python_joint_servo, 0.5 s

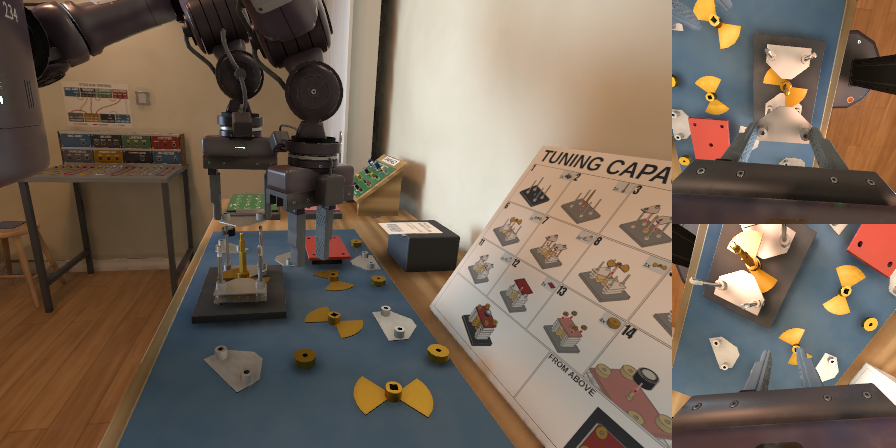R joints 117 22 -123 99 -64 22 49, 489 -100 963, -1 0 -100, 90 44 -1, 32. L joints 119 20 -114 113 -68 20 84, 408 45 987, -1 0 -100, -99 12 1, 69. Torso joints 730. Base. Camera 380 -562 1148, 29 91 -29, 96 -29 4
right.servo_j([2.049, 0.382, -2.151, 1.726, -1.118, 0.380, 0.849])
right.gripper.move(0.032)
left.servo_j([2.078, 0.348, -1.983, 1.965, -1.181, 0.354, 1.469])
left.gripper.move(0.069)
torso.move(0.730)
base.move(0.000, 0.000, 0.000)

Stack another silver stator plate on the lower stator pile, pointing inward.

right.servo_j([1.917, 0.361, -2.208, 1.573, -1.054, 0.317, 0.515])
left.servo_j([2.072, 0.342, -1.983, 1.962, -1.177, 0.347, 1.474])
left.gripper.move(0.065)
torso.move(0.732)
